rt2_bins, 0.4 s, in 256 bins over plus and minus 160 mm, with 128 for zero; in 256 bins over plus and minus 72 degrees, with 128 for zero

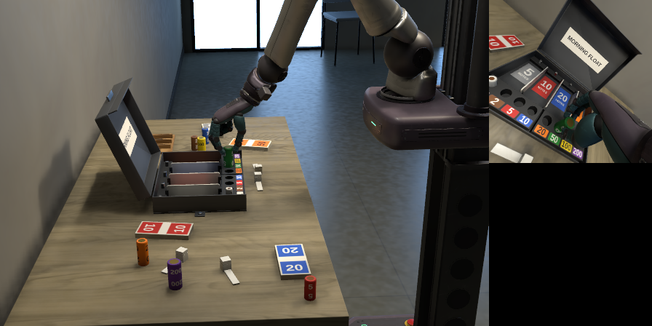R 498 -53 84, 2 0 -100, 100 0 2, 17, tips 15 30 124, 24 61 125, 6 62 125, -10 43 56, -22 42 51. Base. Camera 529 1523 671, -4 -93 -37, -100 5 -1

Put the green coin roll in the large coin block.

0 128 128 124 128 128 128 250 128 128 128 128 128 128 128 128 128 128 128 128 128 128 128 128 128 128
